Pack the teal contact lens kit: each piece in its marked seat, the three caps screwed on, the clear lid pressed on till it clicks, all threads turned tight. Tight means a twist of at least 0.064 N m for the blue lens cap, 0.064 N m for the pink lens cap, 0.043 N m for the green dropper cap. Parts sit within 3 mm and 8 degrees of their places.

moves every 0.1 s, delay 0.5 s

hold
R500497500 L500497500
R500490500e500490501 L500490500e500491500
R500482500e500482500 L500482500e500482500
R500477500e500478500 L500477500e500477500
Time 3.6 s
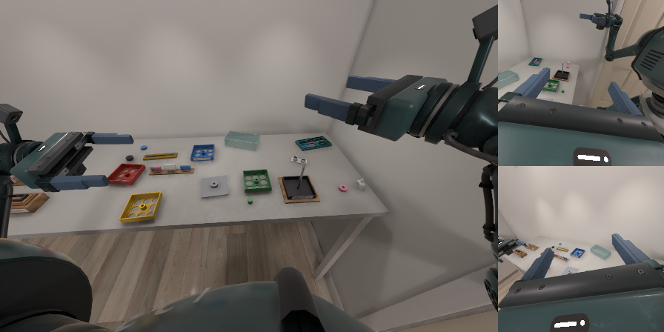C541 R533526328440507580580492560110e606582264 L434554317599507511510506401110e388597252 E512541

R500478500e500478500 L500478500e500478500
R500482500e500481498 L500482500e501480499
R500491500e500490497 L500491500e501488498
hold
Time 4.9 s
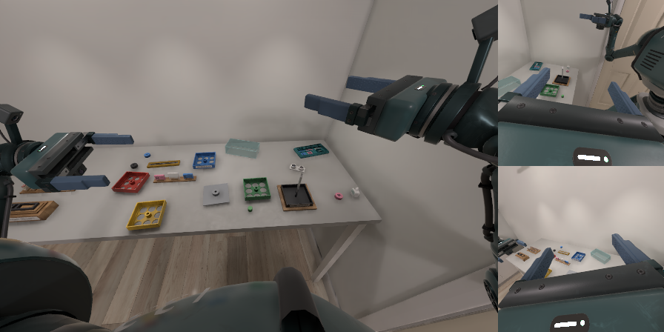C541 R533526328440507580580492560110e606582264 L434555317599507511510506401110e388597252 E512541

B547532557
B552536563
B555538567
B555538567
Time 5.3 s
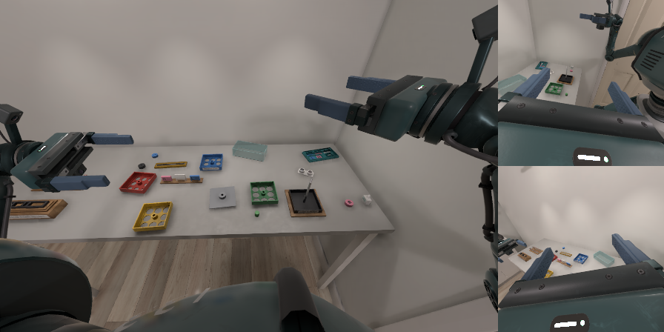C541 R533526328440507580580492560110e606582264 L434554317599507511511506401110e388597253 E512541

B552536565
B548534561
B543530554
B537525545
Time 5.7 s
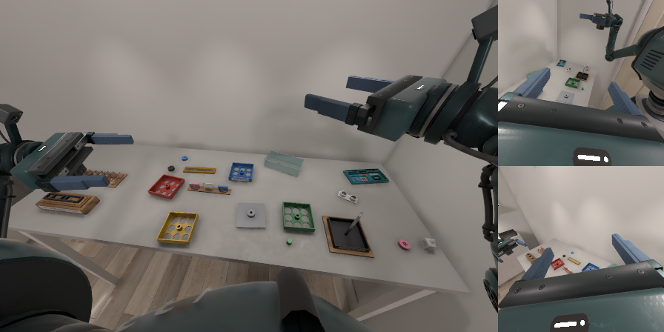C541 R533526328440507580580492560110e608582257 L434554317599507511511506401110e390597252 E512541

B528518534
B517511521
B507504509
hold
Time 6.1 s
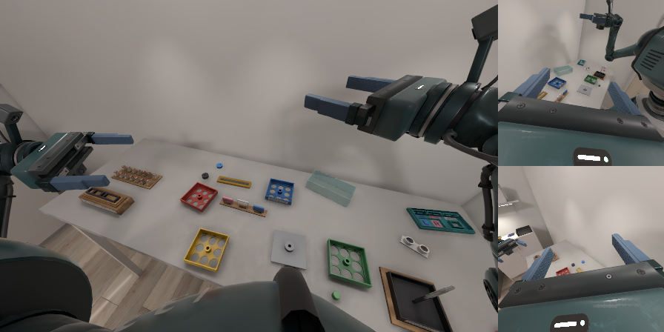C541 R533526328440507580580492560110e608582258 L434555317599507511511506401110e390597251 E512541

hold
hold
hold
E498500
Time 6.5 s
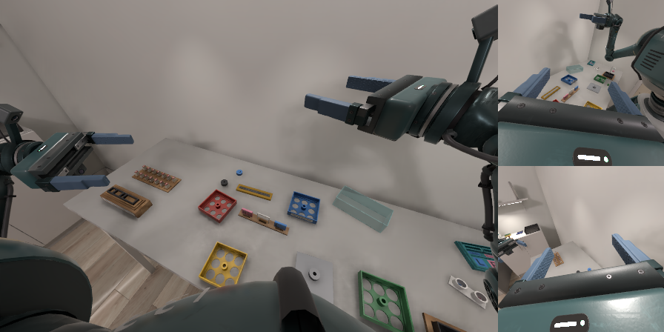C541 R533526328440507580580492560110e607582262 L434555317599507511510506401110e388597252 E512541

E481502
E452505
E418509
E394512
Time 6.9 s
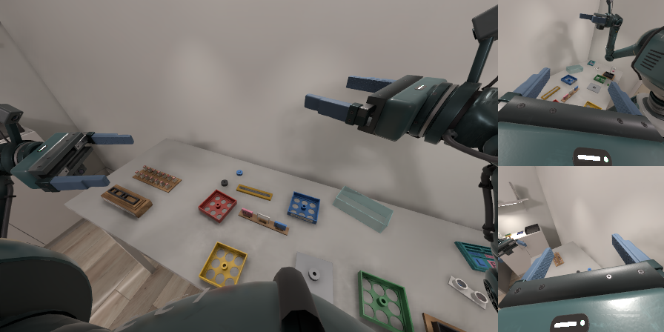C541 R533526328440507580580492560110e606582264 L434555317599507511510506401110e388597252 E512541

E387513
E400511
E430507
hold
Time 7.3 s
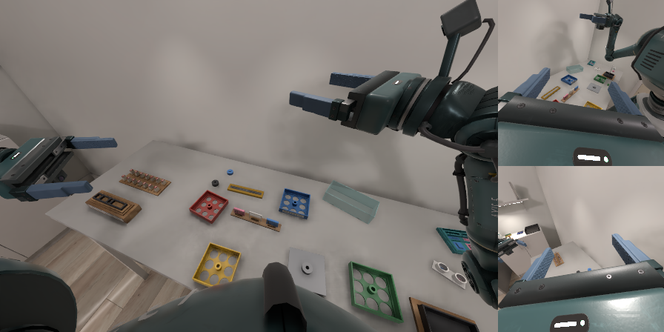C542 R522526331432507573573492568110e602582275 L425554310597507521521506402110e386596241 E506542

hold
hold
hold
hold
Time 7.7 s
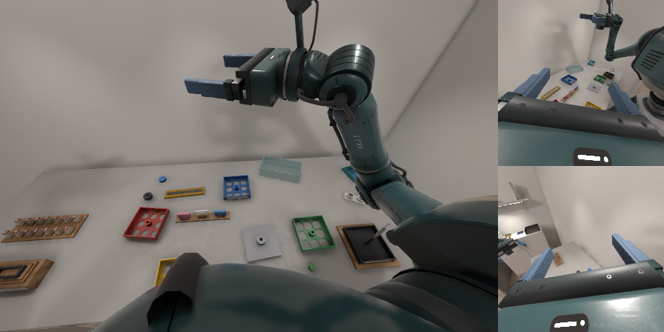C545 R476525332407507537536492593110e572581316 L397553271579507561561506421110e392595192 E480544

hold
hold
R500501500
R500505501499501498500
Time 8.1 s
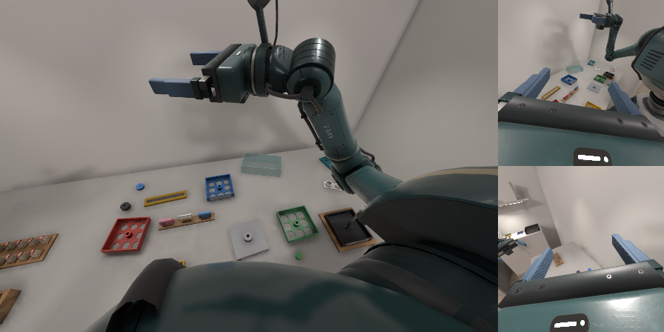C545 R467525330404507528528492596110e564581322 L394553262573507568568506427110e396595182 E475545

R500511504498502496500e509495501
R500518507496503494500e516489502
R502525510495505492500e521488501
R505532512493506491500e525487499
R510539516491508489500e530482498
R516546521490511487500e534478497
R523551524489514486500e536475494
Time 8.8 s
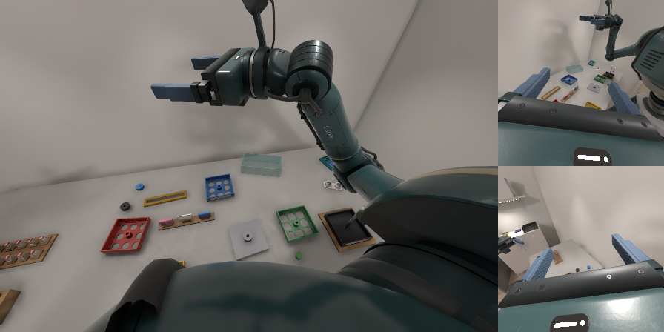C545 R466528331405511530529493595110e565580322 L394553262573507568568506427110e396595182 E475545

R532555527488517486500e538473490
R543556529487519486500e540471486
R553557530487522487500e540470482
R563556528487524488500e540469477
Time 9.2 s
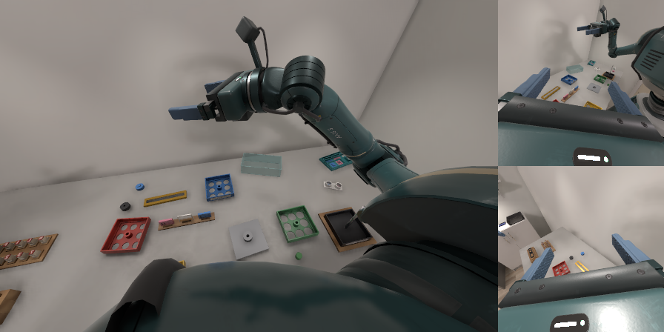C545 R469543337412528537539499592110e576574322 L394553262573507568568506427110e396595182 E475545

R572553525487527489500e537468474
R580549521487528490500e534470470
R585544515488529492500e531474466
R587540508490530493500e529475465
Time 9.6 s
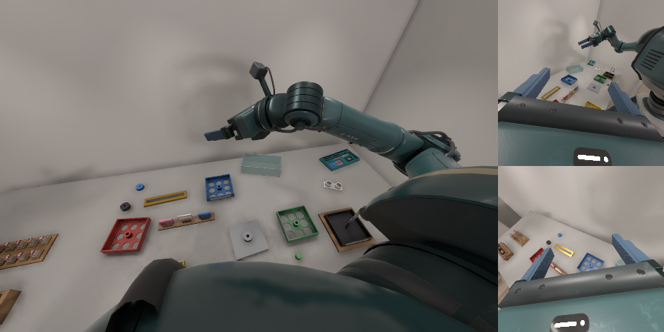C545 R485566348431552550561505579110e592563318 L394553262573507568568506427110e396595182 E475545

R585534501491530494500e523476465
R581528495492528496500e519477466
R576524490493526497500e517481466
R568520486495523497500e513486468
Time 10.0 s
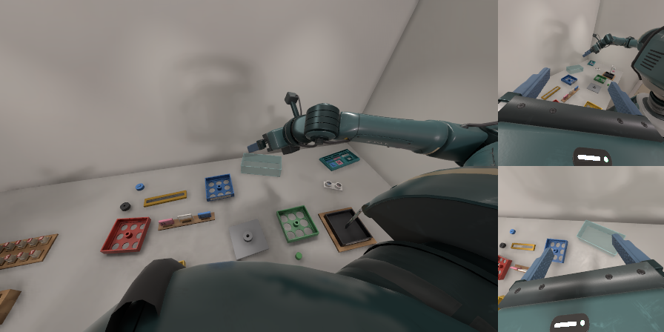C545 R516588358462571560587506548110e607550306 L394553262573507568568506427110e396595182 E475545

R557515485496521498500e510490472
R546512485497517499500
R535509488498513499500
R523506491498509499500
